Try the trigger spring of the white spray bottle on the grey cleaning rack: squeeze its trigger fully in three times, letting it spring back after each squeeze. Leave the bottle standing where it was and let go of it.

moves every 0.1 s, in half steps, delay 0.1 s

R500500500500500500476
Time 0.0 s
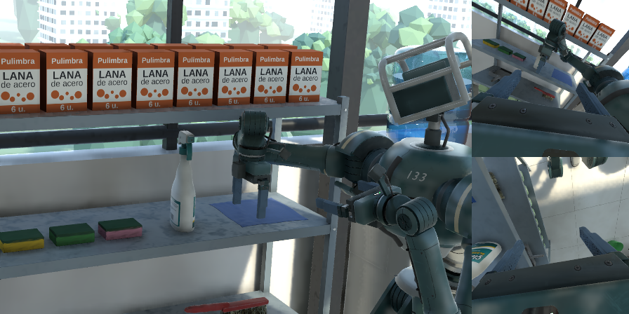C514 R516652709500600499549500413110e516630778 L561621652443507582580480557110e621686605

R498502483494498501500e499494498
R495508453484494500500e496486497
R491510421473490501500e498484488
R486510398462486502500e490496478
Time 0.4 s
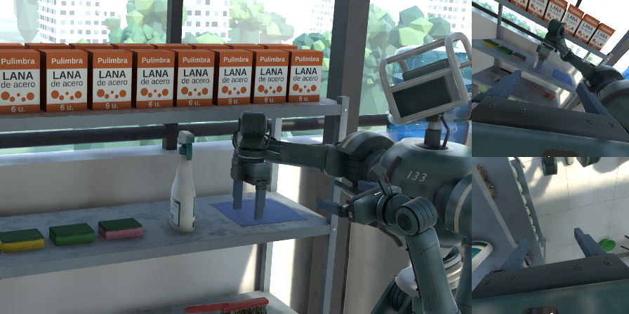C514 R515653700500599489552491415086e516627776 L561621652443507582580480557110e621686605

R485508388458486502500
R486504385456486503500
R486500385456486503500
R485496388454488504500
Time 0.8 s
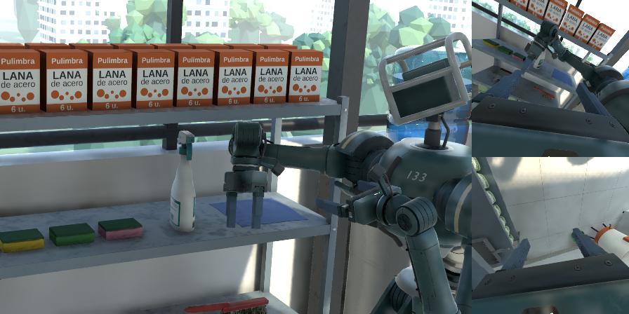C514 R512654676501592460561468428086e514631769 L561621652443507582580480557110e621687605

R487492391454490504500
R487488396454490504500
R489484399454492504500
R488482402454494504500
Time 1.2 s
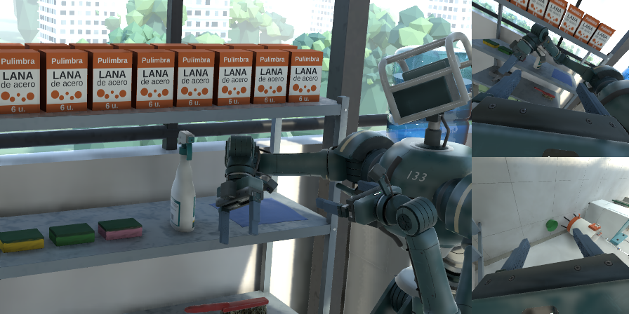C514 R509652654503574433567449446086e513639761 L561621652443507582580480557110e621686605

R490478405454496504500
R491476412454498504500
R492472418454500502500
R492470422454502502500
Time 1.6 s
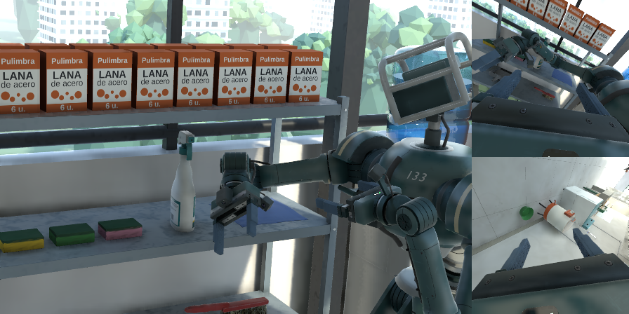C514 R508648638503553415569437463086e513645755 L561621652443507582580480557110e621686605

R493468429453506501500
R495466437454510500500
R496462446455512497500
R498458454456512494500
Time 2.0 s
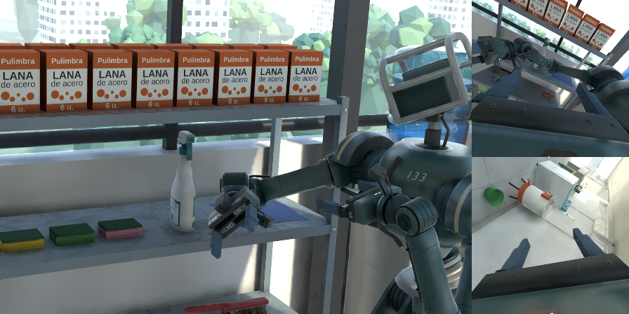C514 R507640622498518402567427485086e517656746 L561621652443507582580480557110e621686605

R495460466459514491500e531560461
R495458478461516487500
R493458492463518481500
R494456506465518478500
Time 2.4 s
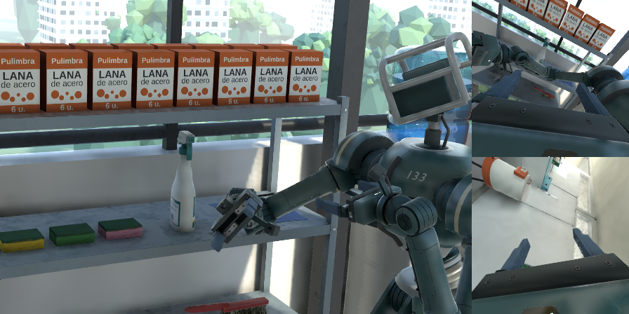C514 R506632617489493401560420499086e522665740 L561621652443507582580480557110e621686605

R491458521470518473500
R488458533474516469500
R488460545478514464500
R488462554484512461500
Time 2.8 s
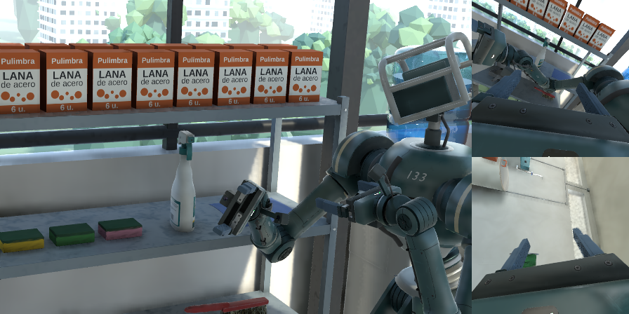C514 R503622624472476407539409511086e538682730 L561621652443507582580480557110e621686605

R489466565487510459500e554532466
R489468572491508457500
R492472577492506456500
R492476582494506455500
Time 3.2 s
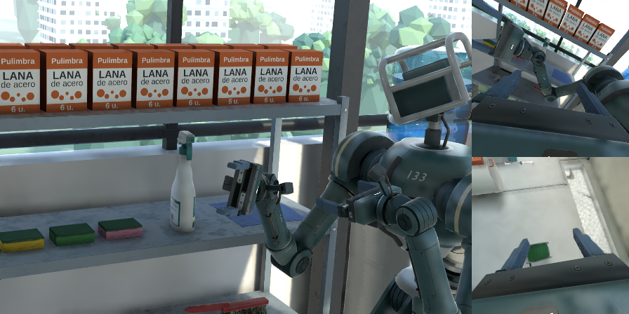C514 R501615639460480411510402517086e546687725 L561621652443507582580480557110e621686606

R493482588497504456500e494498506
R496486593497502456500e483494516
R496492602495500457500e484496517
R496498607492500456500
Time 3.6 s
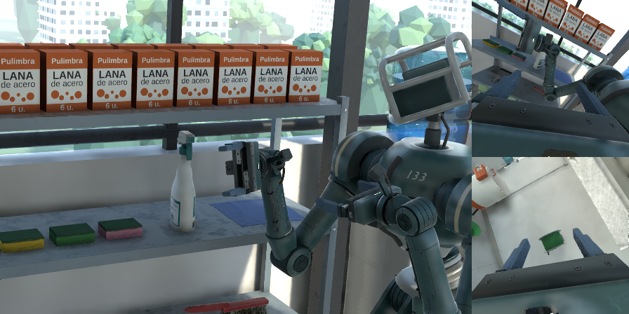C514 R500612656454490412482404520086e545687726 L561621652443507582580480557110e621686606

R494508612491500457500
R494514619487498459500e498510535
R495518609485498467500e507516535
R496520589484500475500e513518529
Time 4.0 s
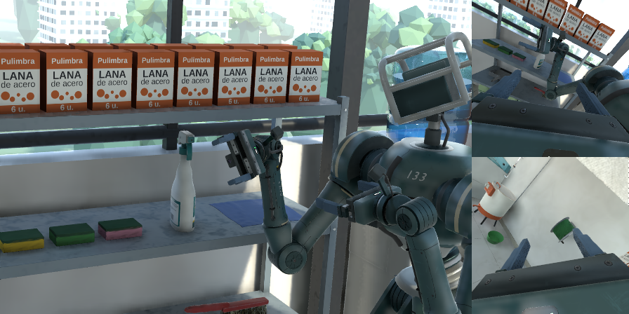C514 R499614680453497412454415527086e543688732 L561621652443507582580480557110e621686606

R495514555490500485500e510514519
R497506524
R499502503499500498500
R499500498
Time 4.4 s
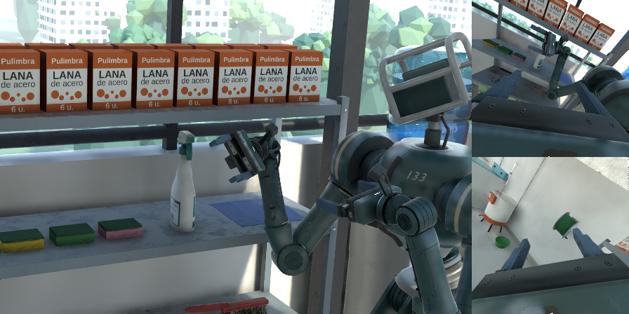C514 R498617690453496412447422532086e545690736 L561621652443507582580480557110e621686605

hold
hold
hold
R508506519498496492500
R516516542493492483500
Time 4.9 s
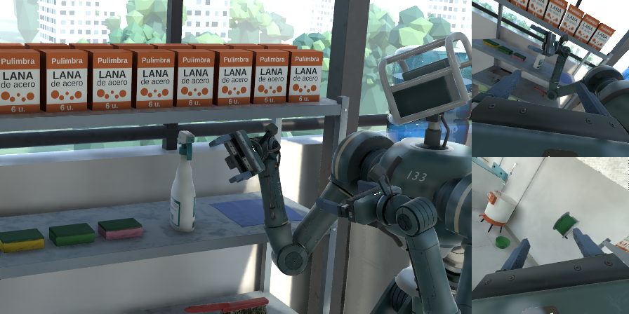C514 R498617691453497412444423532086e545690737 L561621652443507582580480557110e621686605

R522524570487488480500
R524526587479488482500e535526522
R516524593472494490500e551530506
R505518590469504501500e560530493
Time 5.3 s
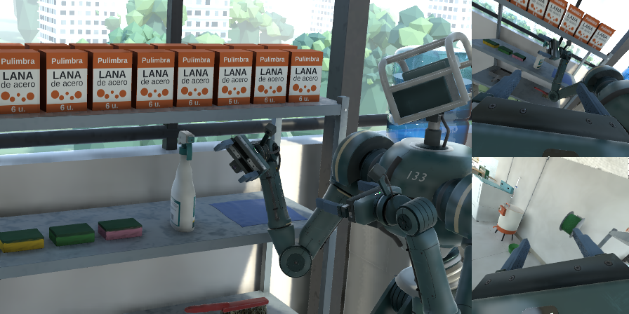C514 R503622708459489409434436538086e552696741 L561621652443507582580480557110e621687605

R493510581468514508500e557524483
R485500574469520510500e546516475
R476492570472526511500e530506472
R473486572474530507500e517500473
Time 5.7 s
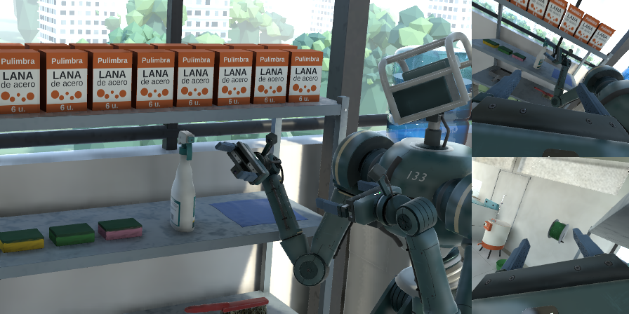C514 R500623725449467421444442560086e562699736 L561621652443507582580480557110e621686605

R473482572477530503500e506496477
R471480572476530502500e498494479
R468484572476530497500e496494480
R468490572474528494500e493492479
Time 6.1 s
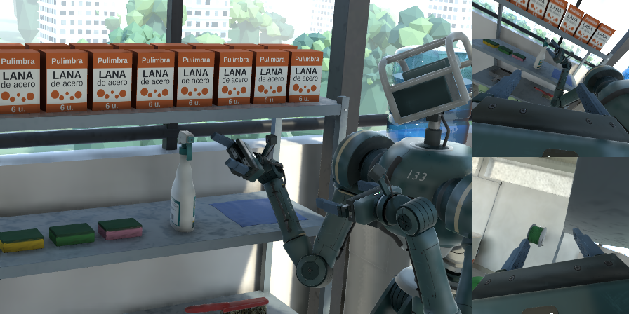C514 R495620738436456438458452577086e562698733 L561621652443507582580480557110e621686606

R472496570474526489500e493492479
R473506567474524485500e495494482
R475518559474518478500e496496488
R477530551476512472500e499498494
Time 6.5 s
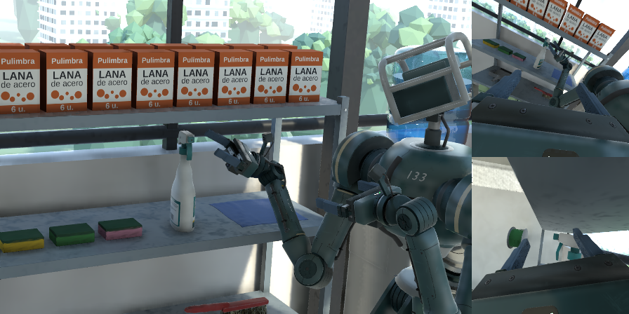C514 R489620753422453459470472591086e561697729 L561621652443507582580480557110e621687606

R482540539480506467500
R486546528485502467500
R487544518487498468500
R490538510492496473500
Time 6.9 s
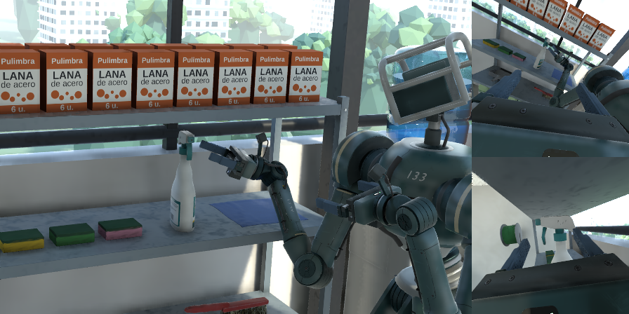C514 R485629761411469468468493595086e561697731 L561621652443507582580480557110e621686606

R492526507495498478500e491500509
R495518503497498486500
R498510501498498492500
hold
